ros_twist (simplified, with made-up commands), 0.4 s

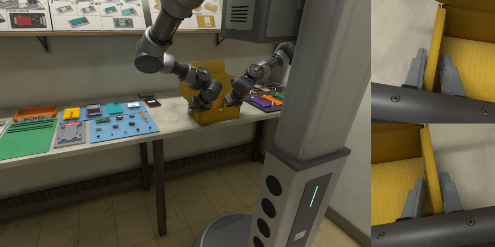R 443 -111 28, 64 -16 -75, -2 -98 20, 22. L 450 109 30, 66 14 -74, -2 -98 -20, 21. Base. Camera -470 547 463, 82 -36 -44, -40 -92 1

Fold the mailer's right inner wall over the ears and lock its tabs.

right_twist: {linear: {x: 0.019, y: 0.001, z: 0.042}, angular: {x: -0.19, y: 0.00, z: 0.00}}
right_gripper: {position: 0.021}
left_twist: {linear: {x: 0.032, y: 0.015, z: 0.030}, angular: {x: 0.20, y: -0.01, z: 0.00}}
left_gripper: {position: 0.020}
cmd_vel: {linear: {x: 0.000, y: 0.000}, angular: {z: 0.002}}
